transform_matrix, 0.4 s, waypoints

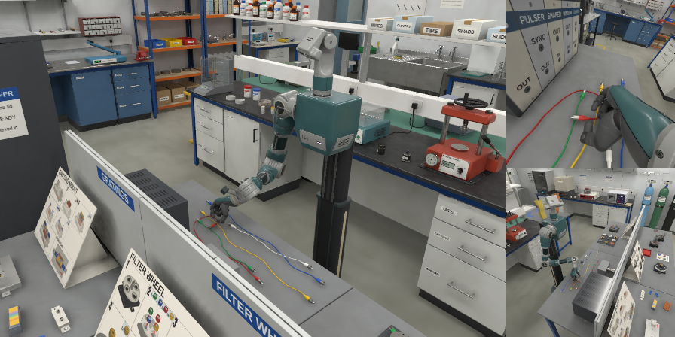R 413 -221 33, 43 -4 -90, -7 -100 1, 12, tips 18 28 106, 17 66 108, 6 43 74, -10 41 65, -21 39 60. Base. Camera 1210 961 946, -59 -69 -42, -77 64 1
matrix: 0.900 -0.072 0.430 0.413 -0.061 -0.997 -0.040 -0.221 0.432 0.010 -0.902 0.033; gripper: 0.012; thumb: 0.018 0.028 0.106; index: 0.017 0.066 0.108; middle: 0.006 0.043 0.074; ring: -0.010 0.041 0.065; little: -0.021 0.039 0.060
base: 0.000 0.000 0.000

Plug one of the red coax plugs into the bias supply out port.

matrix: 0.905 -0.018 0.424 0.410 -0.011 -1.000 -0.019 -0.219 0.425 0.012 -0.905 0.034; gripper: 0.011; middle: 0.006 0.043 0.075; ring: -0.010 0.041 0.066; little: -0.021 0.039 0.059
